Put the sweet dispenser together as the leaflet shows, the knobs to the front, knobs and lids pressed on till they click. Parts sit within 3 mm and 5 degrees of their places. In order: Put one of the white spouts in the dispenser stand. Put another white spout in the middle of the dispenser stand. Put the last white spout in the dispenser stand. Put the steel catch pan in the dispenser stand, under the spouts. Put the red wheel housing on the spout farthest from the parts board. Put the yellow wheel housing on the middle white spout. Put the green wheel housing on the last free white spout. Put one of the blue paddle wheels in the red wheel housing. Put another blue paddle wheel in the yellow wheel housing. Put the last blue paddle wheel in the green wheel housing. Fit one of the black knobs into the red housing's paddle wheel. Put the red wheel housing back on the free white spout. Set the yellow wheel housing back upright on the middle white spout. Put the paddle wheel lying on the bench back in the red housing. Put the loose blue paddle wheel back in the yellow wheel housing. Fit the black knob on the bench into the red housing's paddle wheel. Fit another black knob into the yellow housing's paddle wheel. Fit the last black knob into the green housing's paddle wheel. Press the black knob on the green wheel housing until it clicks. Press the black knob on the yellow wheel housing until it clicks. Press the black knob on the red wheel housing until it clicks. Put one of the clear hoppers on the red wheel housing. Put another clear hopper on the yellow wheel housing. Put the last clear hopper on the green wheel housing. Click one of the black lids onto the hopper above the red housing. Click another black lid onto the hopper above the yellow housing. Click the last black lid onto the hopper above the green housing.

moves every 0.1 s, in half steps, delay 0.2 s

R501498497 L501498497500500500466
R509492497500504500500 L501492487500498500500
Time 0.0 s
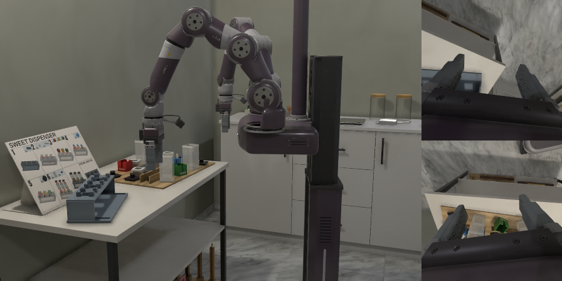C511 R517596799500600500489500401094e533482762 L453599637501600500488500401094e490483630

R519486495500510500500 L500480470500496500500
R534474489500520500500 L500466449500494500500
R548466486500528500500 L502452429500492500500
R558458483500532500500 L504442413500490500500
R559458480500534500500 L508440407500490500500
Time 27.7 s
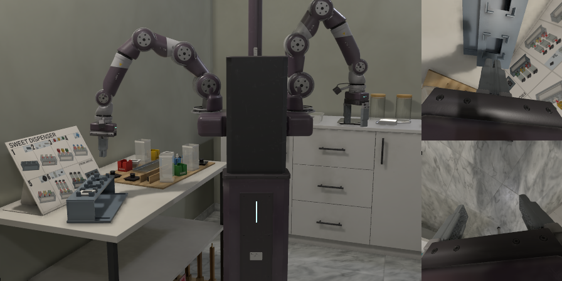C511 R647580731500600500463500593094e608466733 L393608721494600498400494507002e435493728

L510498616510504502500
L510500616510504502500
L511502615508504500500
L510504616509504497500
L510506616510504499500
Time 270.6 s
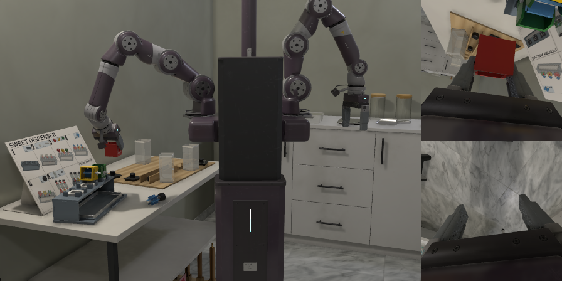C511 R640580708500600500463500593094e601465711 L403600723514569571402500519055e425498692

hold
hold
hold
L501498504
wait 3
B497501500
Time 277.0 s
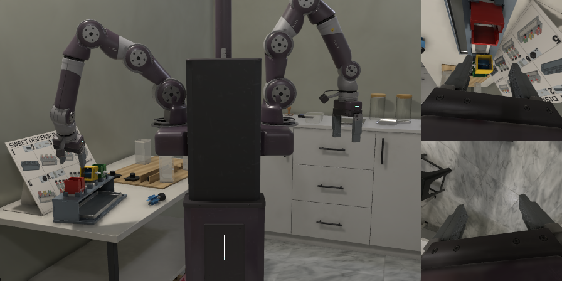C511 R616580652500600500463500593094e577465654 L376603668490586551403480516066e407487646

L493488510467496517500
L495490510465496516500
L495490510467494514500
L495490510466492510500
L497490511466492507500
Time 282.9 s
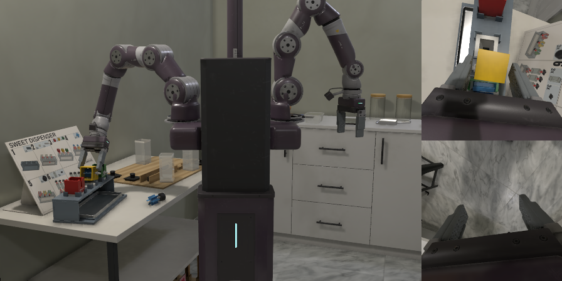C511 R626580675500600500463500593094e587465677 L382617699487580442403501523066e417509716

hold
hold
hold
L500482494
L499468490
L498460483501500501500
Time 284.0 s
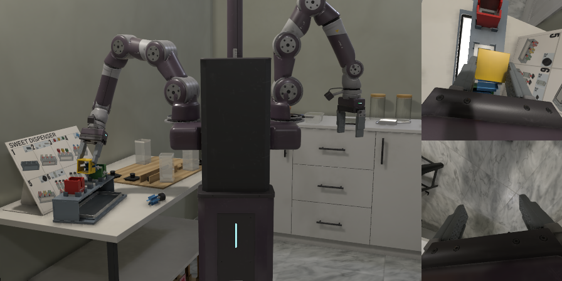C511 R625580675500600500463500593094e587465677 L380609694480585452404491525051e421498708

L496496487535506514500
L496496487536506513500
L498498489536506510500
L499498490537508507500
L499498490538508506500
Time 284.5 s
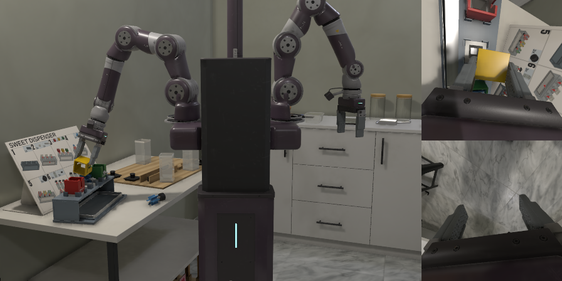C511 R626580674500600500463500593094e587465677 L379608690467593482407471524051e428492693

L499500490538508503500
L499500490537508498500
L499500490537508496500
L499502490537508493500
L500504492536508491500
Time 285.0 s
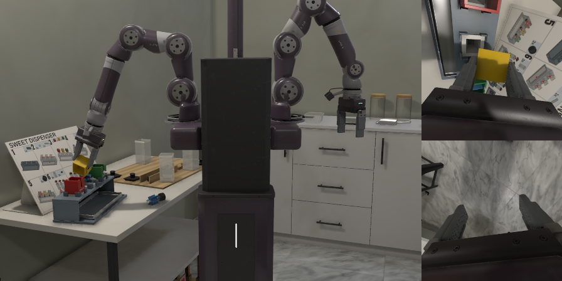C511 R626580674500600500463500593094e587465677 L379608688466593517409463519051e430493679

L500504492536508489500
L502502490536508486500
L505504490533508483500
L506506492532508481500
L506508492530508480500
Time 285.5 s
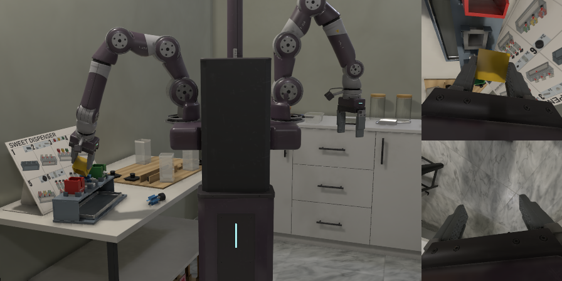C511 R626580674500600500463500593094e587465677 L379609686479585548406469514051e420497665

L505508490531508477500
L506510492528508474500
L507512493526508473500
L506514495525508474500
L506516495522508474500
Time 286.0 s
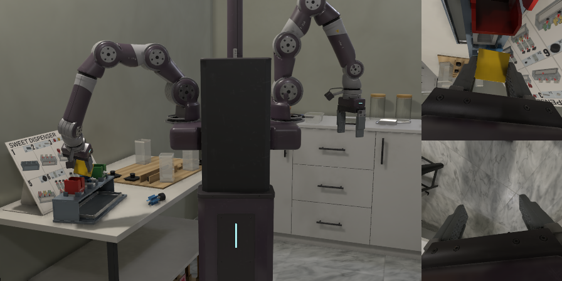C511 R625580674500600500463500593094e587465677 L381612683501572570402487515051e411510655

L504520496516504479500
L504522499510502488500
L503514503
hold
L503498503500500500500
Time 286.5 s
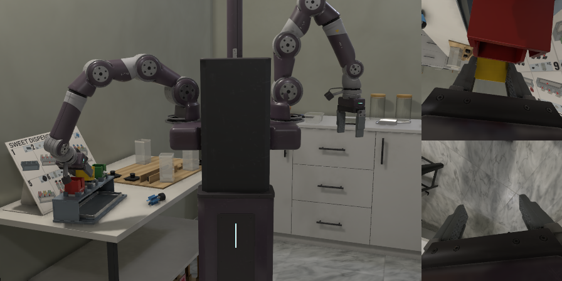C511 R625580674500600500463500593094e587465677 L381617682515560578402500518051e406523651

L501498501
hold
hold
L503502509
L505506514499502501500
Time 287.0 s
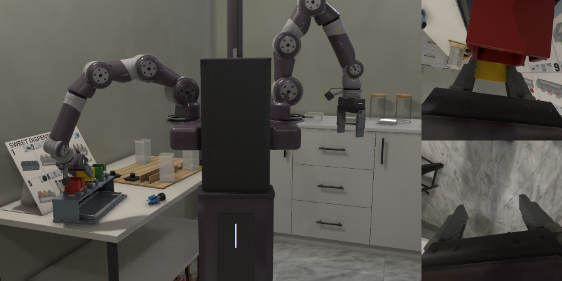C511 R625580674500600500463500593094e587465677 L381617682515560578402500518051e406523651

L505510514
L503510509
L501510504
L501510501
L501510501
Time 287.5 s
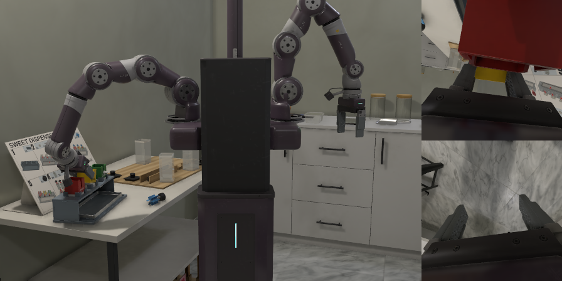C511 R625580674500600500463500593094e587465677 L382619684515561578402500519051e406525652

L501510501
L501514501499500501500
L501516504
L501518504
hold
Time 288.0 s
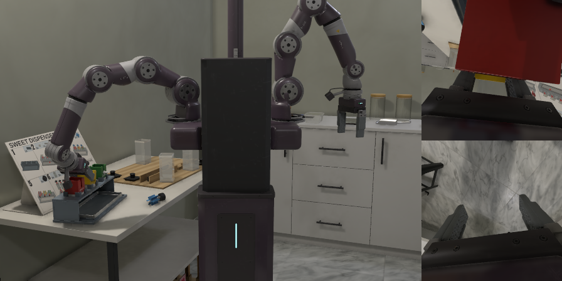C511 R626580674500600500463500593094e587465677 L382620684515560579402500519051e405527652

hold
L501506504
L501496504
L501494504
L501492504
L503494506
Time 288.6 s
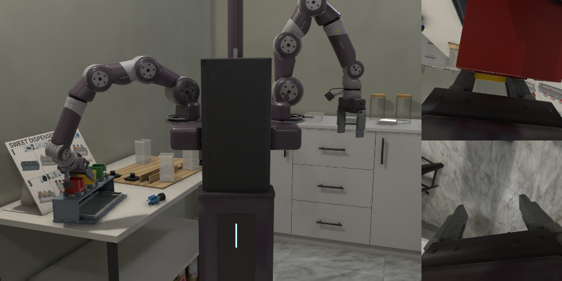C511 R625580674500600500463500593094e587465677 L382620684515561578402500519051e406525652

L503498506
L503504503
L501506501
L501508501
L501510501
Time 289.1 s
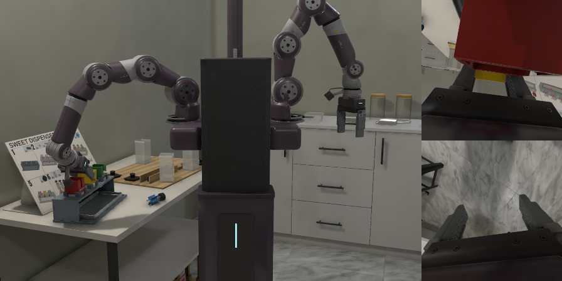C511 R626580674500600500463500593094e587465677 L382620685515561578402500519051e405525652

L501512501
L500516503
hold
hold
hold
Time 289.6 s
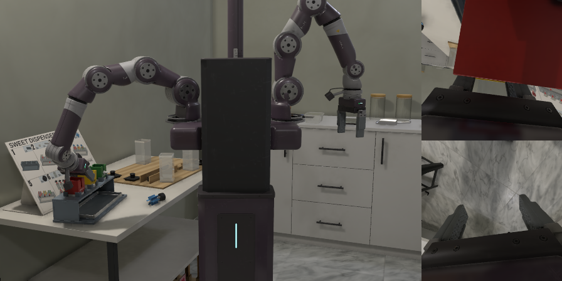C511 R626580674500600500463500593094e587465677 L382621684515559579402500519052e405528652

hold
L501506504
L501502504
L503500506
L503502506
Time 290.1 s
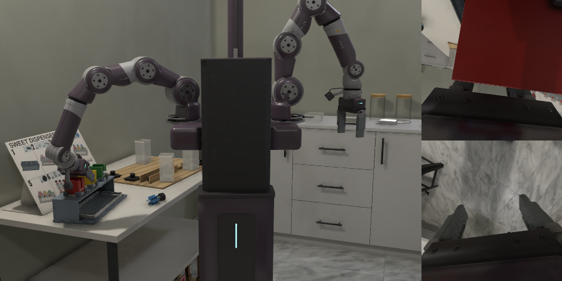C511 R626580674500600500463500593094e587465677 L382621684515560579402500519051e405527652

L503504506
L501506504
L501508504
L501510504
hold
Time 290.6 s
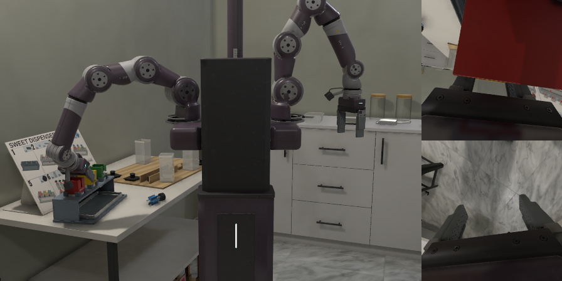C511 R626580674500600500463500593094e587465677 L382621684515560579402500519051e405527652

hold
hold
L501504504500500500500
L501502501503500500500
L501502501503500500500
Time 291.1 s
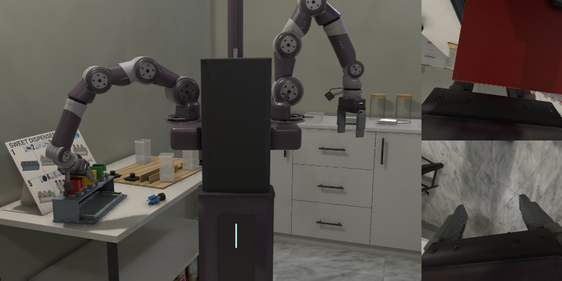C511 R626580674500600500463500593094e587465677 L382622684515559579402500519051e405528652

L501502501503500500500
L501502501503500500500
L501502501503500500500
hold
L501502501500500500500
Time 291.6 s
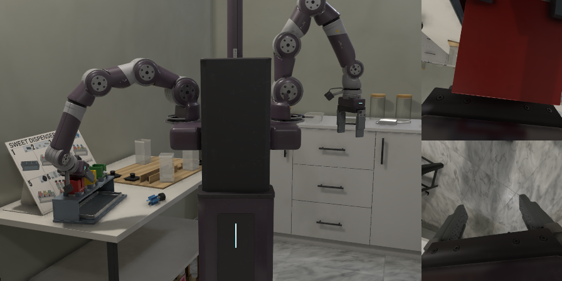C511 R626580674500600500463500593094e587465677 L382622684516555582402500519051e405530650

hold
hold
L501500501500500500512
L501496501
L500480500
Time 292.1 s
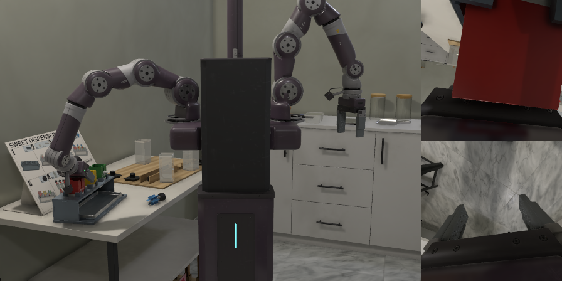C511 R626580674500600500463500593094e587465677 L382622684516555582402500519062e405531650

L501462501
L503448503
L504442504499500499500
L514440509496492496500
L522444512495486494500
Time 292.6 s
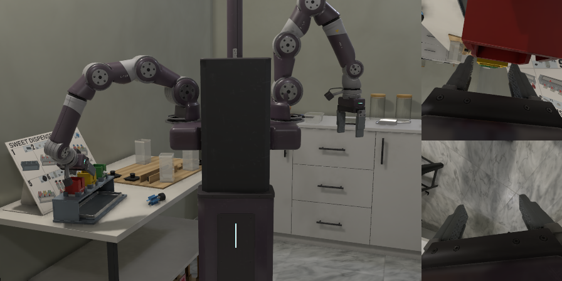C511 R625580674500600500463500593094e587465677 L382612684515555582402500518063e407522651

L518462511496490496500
hold
hold
hold
hold
